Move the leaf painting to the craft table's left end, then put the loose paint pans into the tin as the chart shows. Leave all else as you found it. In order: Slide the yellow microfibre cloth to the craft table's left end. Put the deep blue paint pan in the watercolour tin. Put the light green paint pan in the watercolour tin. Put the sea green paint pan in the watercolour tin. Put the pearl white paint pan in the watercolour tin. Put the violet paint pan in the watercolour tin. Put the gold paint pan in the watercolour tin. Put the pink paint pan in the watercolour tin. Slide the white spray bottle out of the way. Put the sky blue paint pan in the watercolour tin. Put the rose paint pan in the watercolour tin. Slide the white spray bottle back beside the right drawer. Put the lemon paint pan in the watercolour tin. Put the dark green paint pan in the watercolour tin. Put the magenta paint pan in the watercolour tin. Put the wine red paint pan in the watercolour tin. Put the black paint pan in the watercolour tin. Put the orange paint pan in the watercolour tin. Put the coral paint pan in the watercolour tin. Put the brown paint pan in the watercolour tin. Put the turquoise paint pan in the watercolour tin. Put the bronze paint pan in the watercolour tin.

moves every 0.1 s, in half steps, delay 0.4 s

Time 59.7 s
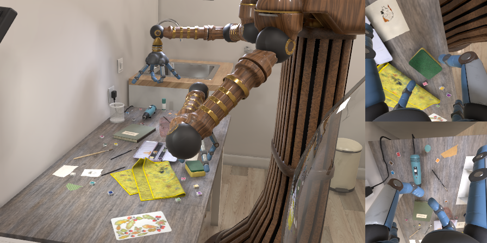C519 R468633810500600500551500414020t500480663i644500660m500520663r354500657e572560810 L518670630500600500597500525094t500556679i645500657m500443679r356500659e503610528

L399498429500472500500t500489488m500511489e526470445
L396498428498468501500t500488488m500512487e526476454
L394500429501466502500t500489492m500511491e523482464
L394500429501464502500m500511495e519486470
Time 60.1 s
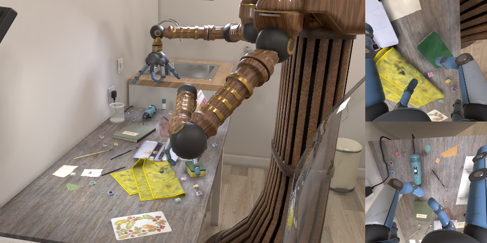C519 R468633810500600500551500414020t500480663i644500660m500520663r354500657e572560810 L504670621500600500594500534071t500545677i645500657m500454678r357500660e507606519

L396498428499464503500e513488479
L396498428499466503500t500498500e508490488
L396500428500468500500t500497500m500502500e501490493
L397502430501470502500t500506501i500500501m500503499r498500498e493490499
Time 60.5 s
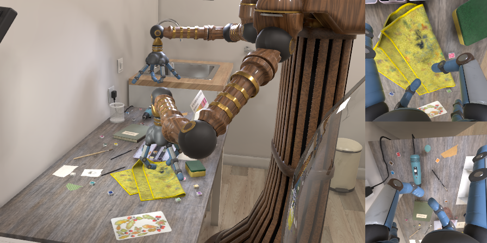C519 R468633810500600500551500414020t500480663i644500660m500520663r354500657e572560810 L480670606501600500583499556042t500530663i645500657m500469664r357500660e512601508

L402506432499474503500t500502499i498500502m500504499r501500501e488490503
L409512437499478503500t500497499i499500501m500501499r497500497e484492507
L428514451499484503500t500493498i495500504m500501499r499500499e484494509
L450514465499490503500i493500505r501500501e488496507
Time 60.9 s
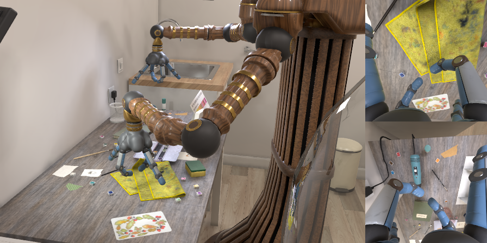C519 R468633810500600500551500414020t500480663i644500660m500520663r354500657e572560810 L459670593501600500568499574033t500527663i645500657m500475663r357500660e514598504

L474508481t500499501i502500498m500498502r495500496
Lr495500496
Lt500501501i505500496m500498501
Li502500498
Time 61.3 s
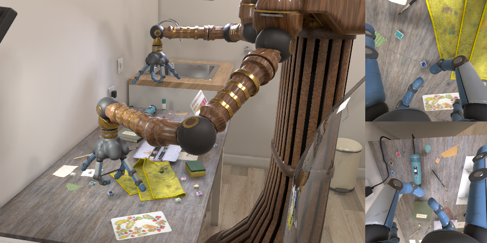C519 R468633810500600500551500414020t500480663i644500660m500520663r354500657e572560810 L438673579501600500553499585028t500524662i643500660m500477661r358500662e512596505

hold
hold
hold
L505516502500498500500
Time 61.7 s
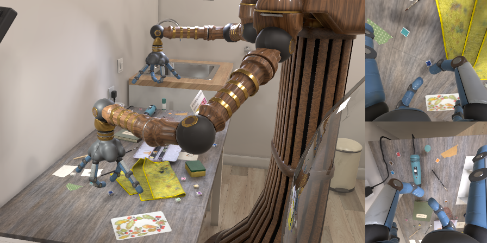C519 R468633810500600500551500414020t500480663i644500660m500520663r354500657e572560810 L435673577501600500552500585029t500524663i645500658m500476663r355500659e511596506

L510534507500496500500
L510542509501496502500
L510540507501496502500
L505528502
L502514499
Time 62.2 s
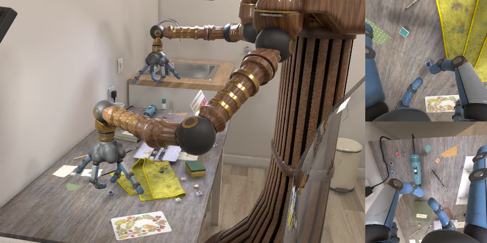C519 R468633810500600500551500414020t500480663i644500660m500520663r354500657e572560810 L436676578500600500552500586030t500525663i646500657m500475663r354500658e511597506

L502506499
hold
hold
hold
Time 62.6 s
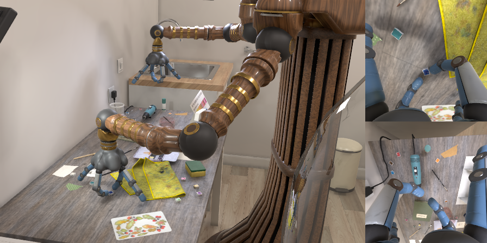C519 R468633810500600500551500414020t500480663i644500660m500520663r354500657e572560810 L437683579500600500550500587030t500525663i646500657m500475663r354500658e513602508

hold
L501502497
L502504499
L504504498
L504504498e493496503
L501504497
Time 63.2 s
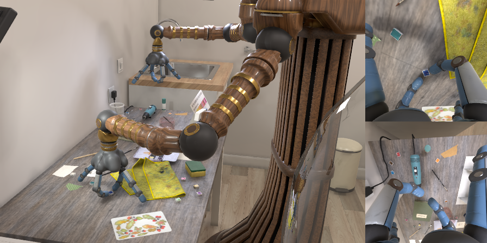C519 R468633810500600500551500414020t500480663i644500660m500520663r354500657e572560810 L437684579500600500550500587030t500525663i646500657m500475663r354500658e513602508

L501504497
L502504499
L502504499
L502504499
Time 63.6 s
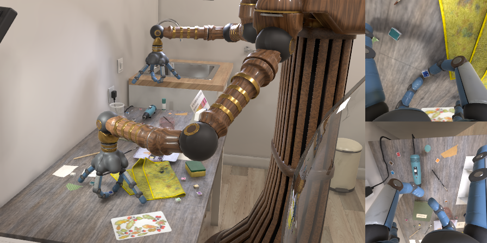C519 R468633810500600500551500414020t500480663i644500660m500520663r354500657e572560810 L437685579500600500550500587030t500525663i646500657m500475663r354500658e513602508

L502504499
L501506497
L501498497m500500501
hold
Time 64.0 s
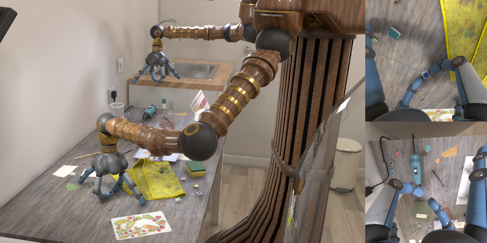C519 R468633810500600500551500414020t500480663i644500660m500520663r354500657e572560810 L437686579500600500550500587030t500525663i646500657m500475662r354500658e513602508

hold
L502500499
hold
hold
L501492502
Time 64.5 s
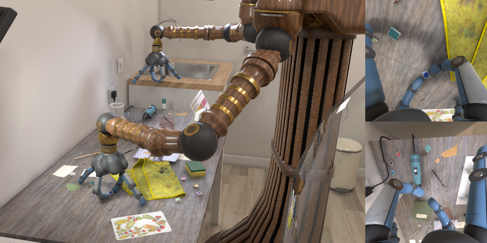C519 R468633810500600500551500414020t500480663i644500660m500520663r354500657e572560810 L437686579500600500550500587030t500525663i646500657m500475663r354500658e513603509

L501486502
hold
L502496499
hold
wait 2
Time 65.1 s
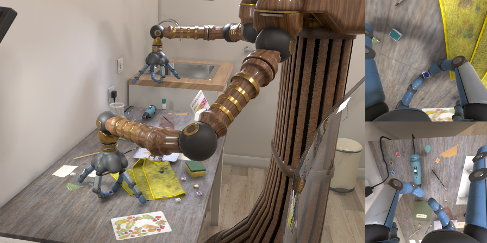C519 R468633810500600500551500414020t500480663i644500660m500520663r354500657e572560810 L437685580500600500550500587030t500525663i646500657m500475663r354500658e513602509

Lt500495500m500505500
hold
Lt500495500m500506500
Lt500495500m500506499
Lt500495500m500506499
Lt500495500m500505500
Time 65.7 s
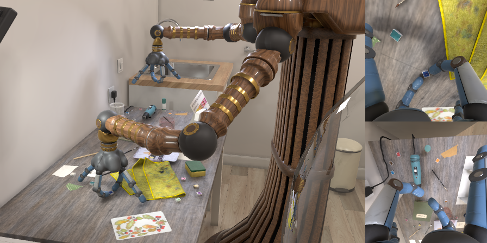C519 R468633810500600500551500414020t500480663i644500660m500520663r354500657e572560810 L437685580500600500550500587025t500522663i646500657m500477663r354500658e513602509

Lt500495500m500505500
Lt500495500m500505500
Lt500499499i500500501m500502498r501500500
Li499500502m500503497r503500503
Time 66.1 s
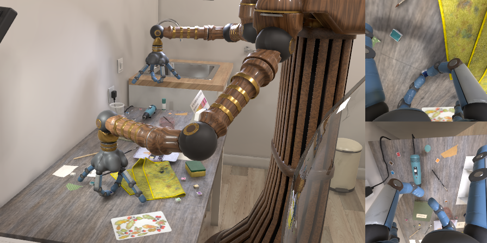C519 R468633810500600500551500414020t500480663i644500660m500520663r354500657e572560810 L437685580500600500550500587012t500516663i646500657m500484663r354500658e513602509

Li495500504r506500505
Li495500504r506500505
Li496500503m500502498r503500502
Li495500504
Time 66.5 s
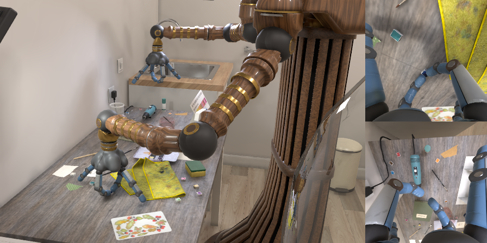C519 R468633810500600500551500414020t500480663i644500660m500520663r354500657e572560810 L437684580500600500550500587009t500514664i647500657m500486664r355500658e513602508

hold
hold
L502488499
L502472499500502500500
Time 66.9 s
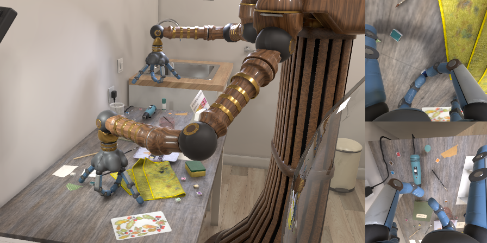C519 R468633810500600500551500414020t500480663i644500660m500520663r354500657e572560810 L437684580500600500550500587009t500515663i641500661m500486663r365500666e513602509

L504450505499514498500
L509434516501530497500e473458492
L518428540502548499500
L527432560501562497500
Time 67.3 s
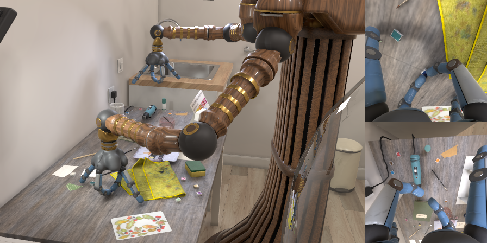C519 R468633810500600500551500414020t500480663i644500660m500520663r354500657e572560810 L437683580500600500550500587010t500515663i637500665m500486663r365500666e513602508

L534454572500566496500e453464523
L535476579502568495500e452470530
L537490578502568495500e453478536
L532496573501568497500e453482543
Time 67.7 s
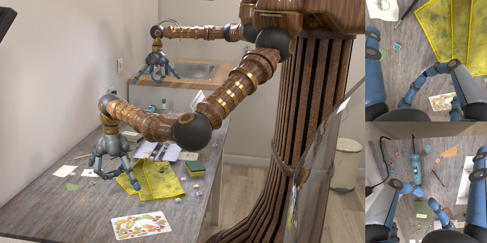C519 R468633810500600500551500414020t500480663i644500660m500520663r354500657e572560810 L440669586500600500572499569010t500515663i637500665m500486663r365500666e509594507

L531498571501568497500e454482544
L532498569500566496500e456482548
L532498567500566496500e457484552
L532498567501568497500e456480554
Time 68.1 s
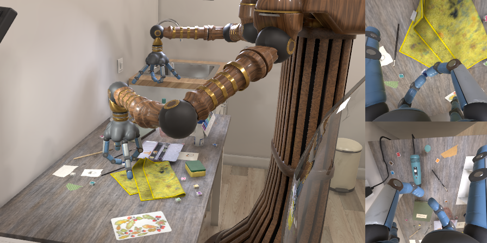C519 R468633810500600500551500414020t500480663i644500660m500520663r354500657e572560810 L447664601503600500595497530010t500515663i637500665m500486663r365500666e499587512

L532500567499568498500
L532498567498566496500
L532498567498566496500
L532498569499566498500e462482572
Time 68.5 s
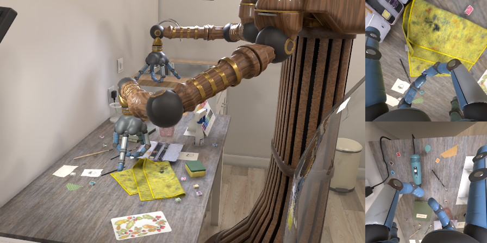C519 R468632810500600500551500414020t500480663i644500660m500520663r354500657e572560810 L454664617505600497597494478010t500515663i637500665m500486663r365500666e489583523

L534500572499566498500e463480575
L535500574497566499500e465480583
L537502578498566501500
L538510582500566500500
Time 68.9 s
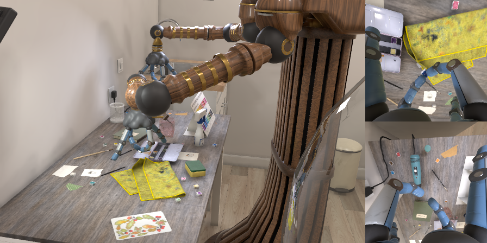C519 R468633810500600500551500414020t500480663i644500660m500520663r354500657e572560810 L460664632505600493573492432010t500515663i637500665m500486663r365500666e480579536

L537526580498564501500
L536542572498558501500e488506593
L528548553500544500500
L516544530501528502500
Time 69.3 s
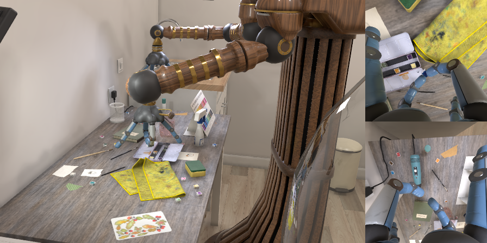C519 R468633810500600500551500414020t500480663i644500660m500520663r354500657e572560810 L469665651500599489524490403010t500515663i637500665m500486663r365500666e473575554

L507526512503512501500t500498498m500501499r495500496
L504508500
hold
L501498497500500500500
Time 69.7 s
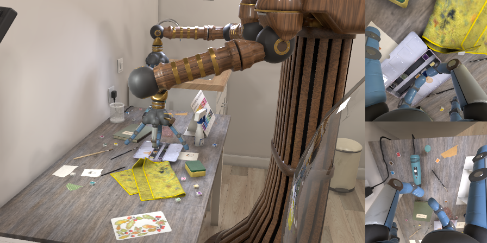C519 R468633810500600500551500414020t500480663i644500660m500520663r354500657e572560810 L475674665496599488484487402009t500515663i637500665m500486663r365500666e470576572

L502498499
hold
hold
hold
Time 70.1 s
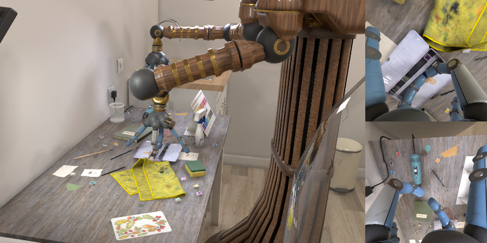C519 R468632810500600500551500414020t500480663i644500660m500520663r354500657e572560810 L476676666495599489481488402010t500514662i637500665m500485663r363500665e471578574

L518512501500502504500
L531526502499502507500
L525524502498502505500
L511514500
L504510498
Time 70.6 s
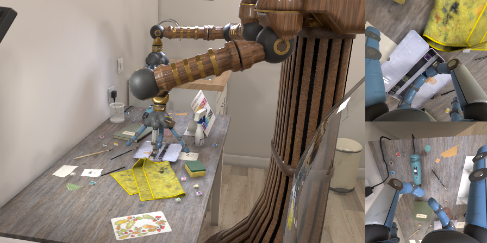C519 R468633810500600500551500414020t500480663i644500660m500520663r354500657e572560810 L476676666495599489481488403010t500514662i637500665m500485663r363500665e471578574

L501506497
L505502498
L507500497
L507500497
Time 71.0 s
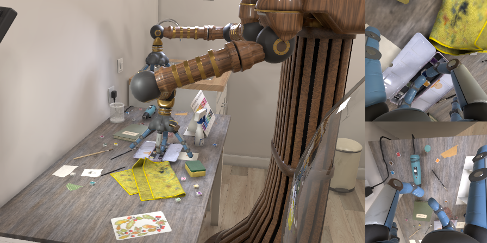C519 R468633810500600500551500414020t500480663i644500660m500520663r354500657e572560810 L480681667492599488480486403010t500514662i637500665m500485663r363500665e472581577

hold
L504500498
L502502499
L501502497505500496500e500498489
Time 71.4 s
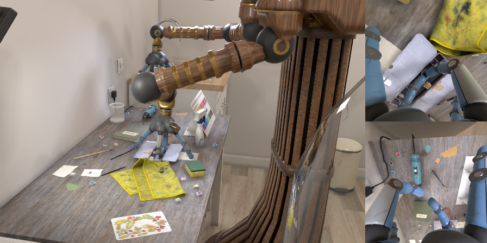C519 R468633810500600500551500414020t500480663i644500660m500520663r354500657e572560810 L480682667492599488480486403010t500514662i637500665m500485663r363500665e472582577

L498500496509500492500
L496498495514500492500
L496500495516498491500
L498498496510500493500
